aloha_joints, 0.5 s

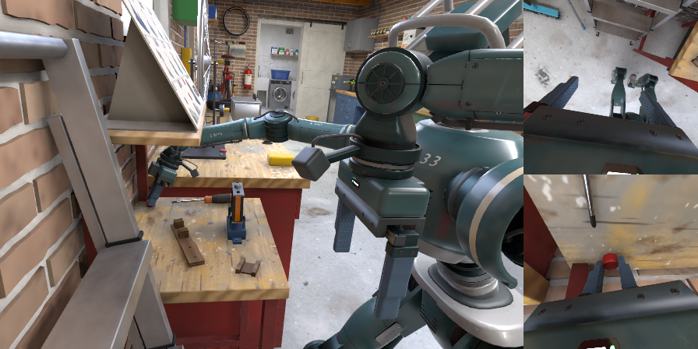R joints 94 42 -111 46 -68 53 -17, 677 -407 24, 42 11 -90, -28 96 -1, 26. L joints -11 126 35 123 -50 86 -133, 321 266 227, 0 0 -100, 0 -100 0, 110. Torso joints 302. Base. Camera 493 573 444, -15 -94 -32, -99 13 6
[-0.194, 2.196, 0.612, 2.149, -0.869, 1.507, -2.329, 1.00, 1.634, 0.729, -1.938, 0.803, -1.194, 0.933, -0.291, 0.24, 0.302, 0.000, 0.000, 0.000]

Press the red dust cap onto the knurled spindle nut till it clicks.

[-0.196, 2.195, 0.611, 2.151, -0.871, 1.505, -2.328, 1.00, 1.833, 1.113, -1.997, 1.391, -1.328, 0.885, -0.351, 0.01, 0.303, 0.000, 0.000, 0.000]
